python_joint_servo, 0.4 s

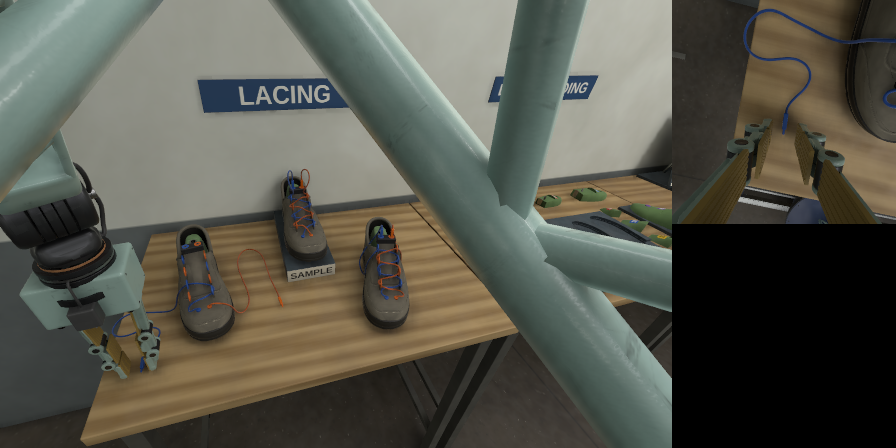R joints -32 48 98 0 34 27, 723 427 36, 0 0 -100, 9 -100 0, 34. Torso joints 162. Camera 305 176 585, 79 -25 -56, -28 -96 3
arm.servo_j([-0.554, 0.842, 1.711, -0.005, 0.587, 0.470])
arm.gripper.move(0.034)
torso.move(0.162)

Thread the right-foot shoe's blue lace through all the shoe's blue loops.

arm.servo_j([-0.535, 0.870, 1.627, -0.003, 0.644, 0.450])
